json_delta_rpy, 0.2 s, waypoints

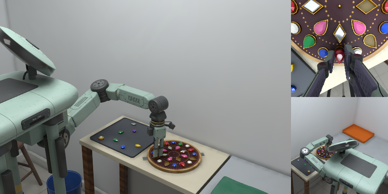R 519 -367 51, 0 0 -100, -66 -75 0, 19. Base. Camera -656 -950 913, 80 44 -41, 49 -87 2

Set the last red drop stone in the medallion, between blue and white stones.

{"arm": {"position": {"x": 0.0, "y": 0.0, "z": -5.0}, "grip": 0.14}}
